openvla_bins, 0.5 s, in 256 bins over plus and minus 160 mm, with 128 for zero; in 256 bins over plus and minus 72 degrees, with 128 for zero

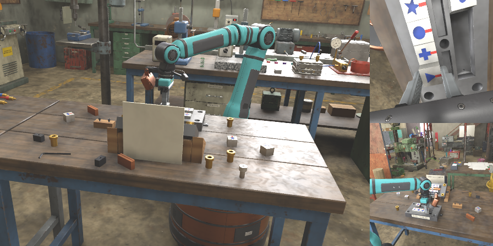R -87 -86 1458, -6 93 36, -15 35 -92, 35. Base. Camera 524, 5 -93 -36

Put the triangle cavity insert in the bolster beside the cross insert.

129 139 132 128 128 128 58 128 128 128
